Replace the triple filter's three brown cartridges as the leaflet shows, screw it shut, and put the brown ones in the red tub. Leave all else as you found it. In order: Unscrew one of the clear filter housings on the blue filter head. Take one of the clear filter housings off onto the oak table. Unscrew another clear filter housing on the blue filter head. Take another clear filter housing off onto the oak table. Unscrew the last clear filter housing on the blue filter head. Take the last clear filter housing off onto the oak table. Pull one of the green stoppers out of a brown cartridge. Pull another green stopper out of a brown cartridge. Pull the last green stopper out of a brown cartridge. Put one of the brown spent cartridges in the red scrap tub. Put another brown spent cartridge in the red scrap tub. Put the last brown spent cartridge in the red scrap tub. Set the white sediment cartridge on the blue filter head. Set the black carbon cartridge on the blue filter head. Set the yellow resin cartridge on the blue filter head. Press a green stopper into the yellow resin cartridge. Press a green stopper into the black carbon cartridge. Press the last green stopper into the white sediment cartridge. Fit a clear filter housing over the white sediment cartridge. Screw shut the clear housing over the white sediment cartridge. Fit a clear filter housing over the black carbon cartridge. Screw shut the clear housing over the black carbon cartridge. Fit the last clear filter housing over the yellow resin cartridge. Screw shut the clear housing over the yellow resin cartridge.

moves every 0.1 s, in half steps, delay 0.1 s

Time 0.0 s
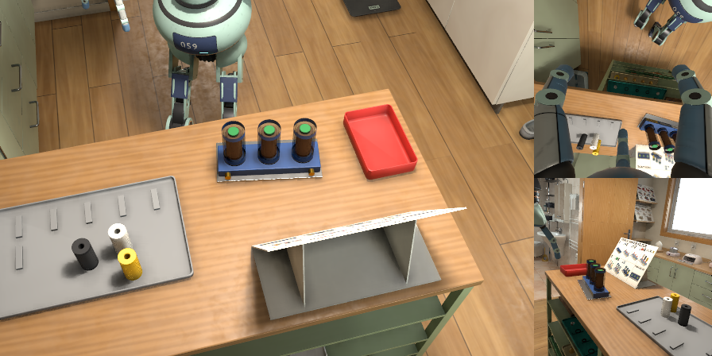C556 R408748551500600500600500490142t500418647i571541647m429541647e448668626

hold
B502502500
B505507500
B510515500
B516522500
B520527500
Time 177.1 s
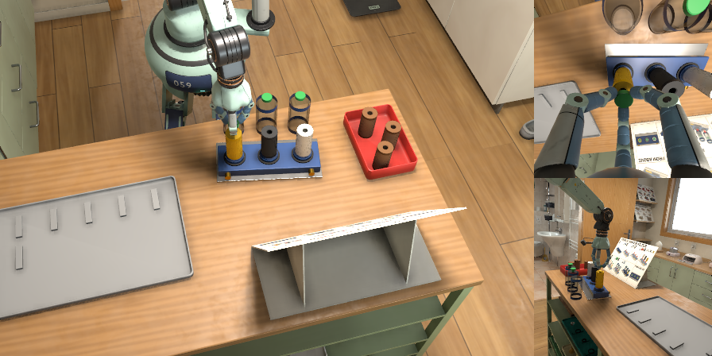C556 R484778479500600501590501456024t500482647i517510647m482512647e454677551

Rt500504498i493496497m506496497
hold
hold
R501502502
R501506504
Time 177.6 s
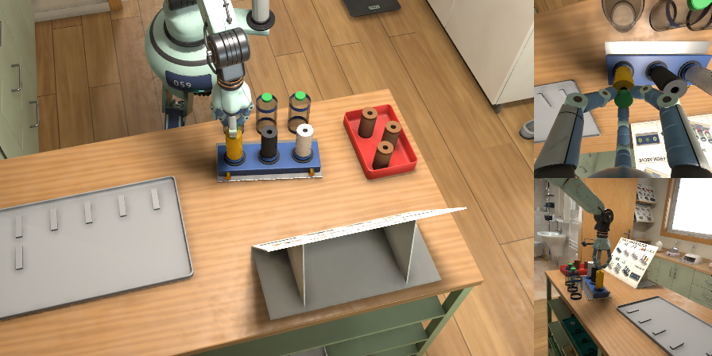C556 R484778479500600500590500456024t500482647i517510647m482511646e454677551

R501508504
R501510502
R500510500
R500510500
R500508500
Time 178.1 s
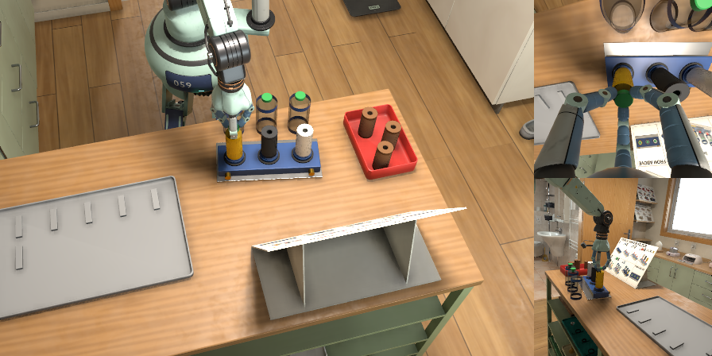C556 R484781480500600500590500456024t500482647i517510647m482511646e455677550

R500508500
R500510500
R500500500
hold
hold
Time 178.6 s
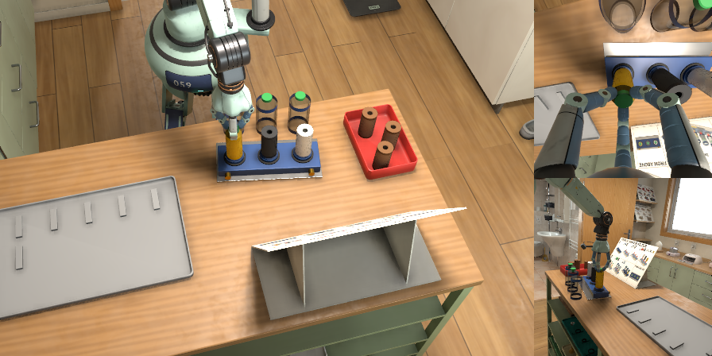C556 R484781480500600500590500456023t500482647i517510647m482511646e455677550

hold
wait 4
R500502500
hold
R498502501
hold
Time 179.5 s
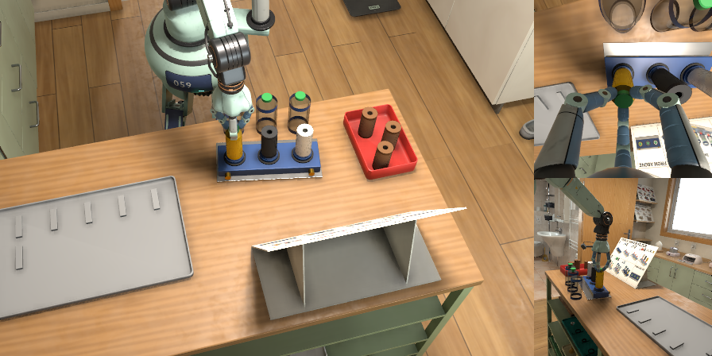C556 R484781480500600500590500456023t500482647i517510647m482511646e455677550

R500502500
R500500500i492497497m505496498
R502498499
hold
R502498499
hold
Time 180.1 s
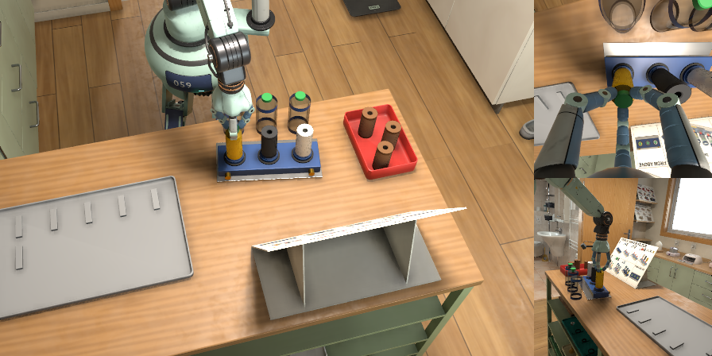C556 R484781480500600500590500456024t500482647i516510647m481510647e455677550

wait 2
R499502498
Ri493496497m507497498
R500502500
hold
R500504500
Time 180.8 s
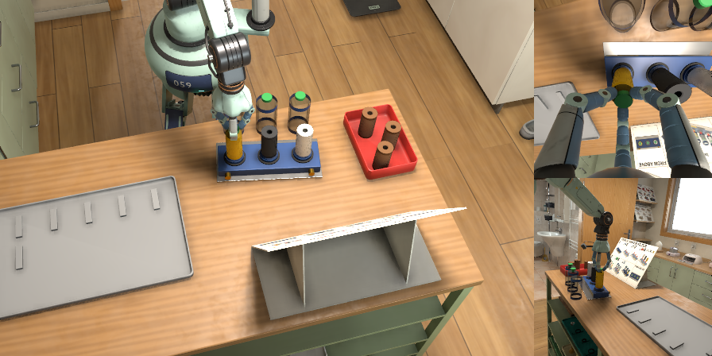C556 R484781479500600500590500456024t500482647i517510647m481511647e455677550

hold
hold
R501502502
R501504502
hold
